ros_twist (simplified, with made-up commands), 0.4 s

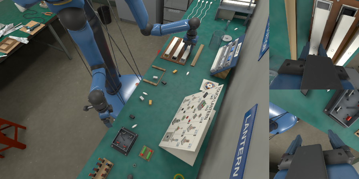R 269 -424 68, 3 -4 -100, 67 -74 5, 94. L 486 331 33, 0 0 -100, -100 0 0, 32. Base. Camera 670 -611 908, -36 42 -83, 86 49 -12

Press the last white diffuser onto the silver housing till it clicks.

right_twist: {linear: {x: 0.000, y: 0.000, z: 0.000}, angular: {x: 0.00, y: 0.00, z: 0.00}}
right_gripper: {position: 0.094}
left_twist: {linear: {x: 0.000, y: 0.000, z: 0.002}, angular: {x: 0.00, y: 0.00, z: 0.00}}
left_gripper: {position: 0.022}
cmd_vel: {linear: {x: 0.000, y: 0.000}, angular: {z: 0.000}}
